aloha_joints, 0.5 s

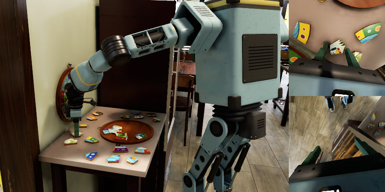R joints 156 9 -138 132 -51 37 -101, 286 -89 330, 0 0 -100, 0 100 0, 110. L joints 45 77 -74 64 98 -50 55, 297 669 25, 0 0 -100, -95 30 0, 57. Torso joints 505. Base. Camera -837 1025 569, 80 -52 -30, -53 -85 4
[0.777, 1.339, -1.299, 1.114, 1.711, -0.864, 0.953, 0.52, 2.719, 0.151, -2.403, 2.300, -0.899, 0.653, -1.767, 1.00, 0.505, 0.000, 0.000, 0.000]

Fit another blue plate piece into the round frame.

[0.766, 1.318, -1.299, 1.088, 1.715, -0.849, 0.945, 0.52, 2.719, 0.150, -2.403, 2.300, -0.898, 0.653, -1.767, 1.00, 0.505, 0.000, 0.000, 0.000]
